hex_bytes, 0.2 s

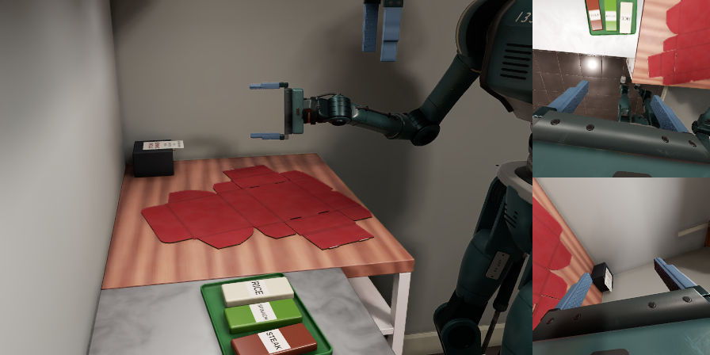R -28 294 1288, -100 2 3, -2 -99 13, 110. L 170 88 814, 0 100 0, -4 0 100, 110. Base. Camera 508, 0 34 94, 100 0 0

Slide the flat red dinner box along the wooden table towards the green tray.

53060280BA5254AB47000800800800800800800000800800800
